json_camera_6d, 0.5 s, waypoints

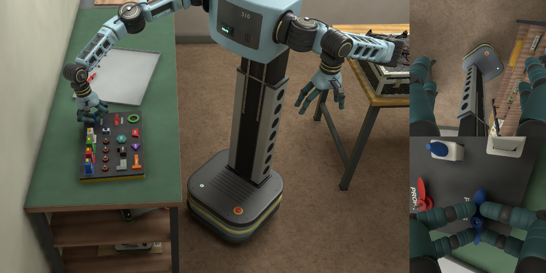R -423 -62 1711, 17 74 65, -95 30 -8, 3, tips 19 -9 109, 19 10 108, -19 10 109, -19 -10 109. L 361 -100 1374, -3 72 70, -98 13 -17, 112, tips 19 66 131, 19 -66 131, -19 -66 131, -19 66 131. Base. Camera 2046, 3 -72 -70
{"right": {"position": [-0.423, -0.062, 1.711], "rotation": [0.253, 0.609, -0.752, -0.952, 0.297, -0.080], "gripper": 0.003, "thumb": [0.019, -0.009, 0.109], "index": [0.019, 0.010, 0.108], "middle": [-0.019, 0.010, 0.109], "ring": [-0.019, -0.010, 0.109]}, "left": {"position": [0.361, -0.100, 1.374], "rotation": [0.211, 0.686, -0.697, -0.977, 0.127, -0.170], "gripper": 0.112, "thumb": [0.019, 0.066, 0.131], "index": [0.019, -0.066, 0.131], "middle": [-0.019, -0.066, 0.131], "ring": [-0.019, 0.066, 0.131]}, "base": [0.000, 0.000, 0.000]}

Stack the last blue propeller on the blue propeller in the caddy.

{"right": {"position": [-0.424, -0.061, 1.712], "rotation": [0.253, 0.609, -0.752, -0.952, 0.295, -0.081], "gripper": 0.002, "thumb": [0.019, -0.008, 0.109], "index": [0.019, 0.009, 0.107], "middle": [-0.019, 0.009, 0.109], "ring": [-0.019, -0.009, 0.109]}, "left": {"position": [0.360, -0.101, 1.374], "rotation": [0.210, 0.686, -0.697, -0.977, 0.127, -0.170], "gripper": 0.112, "thumb": [0.019, 0.066, 0.131], "index": [0.019, -0.066, 0.131], "middle": [-0.019, -0.066, 0.131], "ring": [-0.019, 0.066, 0.131]}, "base": [0.000, 0.000, -0.001]}
